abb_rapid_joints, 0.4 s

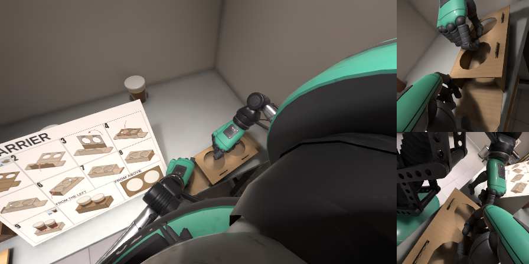R joints -28 28 20 119 72 -94 -89, 235 -288 47, 1 2 -100, 0 100 2, 5, tips 18 32 105, 19 59 106, 7 44 71, -10 40 63, -21 39 57. L joints 16 18 -74 111 -1 -59 29, 246 -139 22, 6 -8 -100, -62 78 -9, 21, tips 16 -22 107, 17 -72 107, 6 -43 75, -10 -40 66, -21 -39 59. Torso joints 328. Base. Head -36 54. Camera 79 -43 593, 44 -34 -83, -59 -81 3
T_ROB_R: MoveAbsJ [-27.6,27.7,20.2,119.4,71.6,-94.5,-89.1], vmax, fine, tool0;
T_ROB_R: g_MoveTo 5.0;
T_ROB_R: Set_thumb [18.3,31.6,105.3];
T_ROB_R: Set_index [18.9,59.3,106.3];
T_ROB_R: Set_middle [6.5,44.0,71.4];
T_ROB_R: Set_ring [-9.7,40.2,62.9];
T_ROB_R: Set_little [-21.1,39.4,57.1];
T_ROB_L: MoveAbsJ [16.1,18.1,-74.3,111.4,-1.5,-58.9,29.3], vmax, fine, tool0;
T_ROB_L: g_MoveTo 20.7;
T_ROB_L: Set_thumb [16.4,-21.9,106.6];
T_ROB_L: Set_index [16.9,-71.8,107.5];
T_ROB_L: Set_middle [6.1,-43.4,74.7];
T_ROB_L: Set_ring [-9.8,-40.3,66.3];
T_ROB_L: Set_little [-20.9,-38.9,59.2];
Set_torso [328.3];
Set_base [0.0,0.0,0.0];
Set_head [-36.0,54.0];

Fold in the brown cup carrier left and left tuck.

T_ROB_R: MoveAbsJ [-27.5,27.7,20.1,119.2,71.5,-94.4,-89.2], vmax, fine, tool0;
T_ROB_R: g_MoveTo 0.0;
T_ROB_R: Set_thumb [17.4,33.8,105.5];
T_ROB_R: Set_index [19.1,55.1,106.0];
T_ROB_R: Set_middle [6.5,44.0,67.4];
T_ROB_R: Set_ring [-9.6,40.1,59.0];
T_ROB_R: Set_little [-20.9,40.3,53.8];
T_ROB_L: MoveAbsJ [16.1,18.1,-74.3,111.4,-1.4,-58.9,29.3], vmax, fine, tool0;
T_ROB_L: Set_thumb [16.4,-21.4,106.9];
T_ROB_L: Set_index [16.9,-71.9,107.6];
T_ROB_L: Set_middle [6.1,-43.5,74.8];
T_ROB_L: Set_ring [-10.1,-40.4,66.0];
T_ROB_L: Set_little [-21.5,-38.9,58.9];
